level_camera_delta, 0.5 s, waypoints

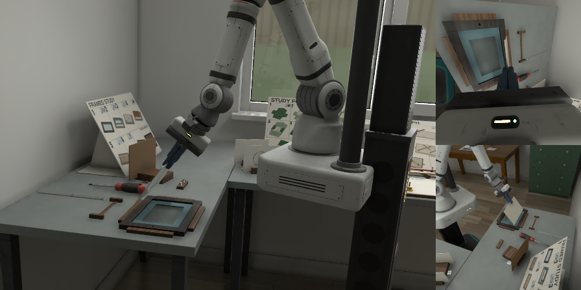R -121 295 1051, -56 83 8, -81 -56 17, 1. Base. Camera 450, 1 22 98, 100 -5 0

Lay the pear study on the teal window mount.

R503527471506498506499 B500500500
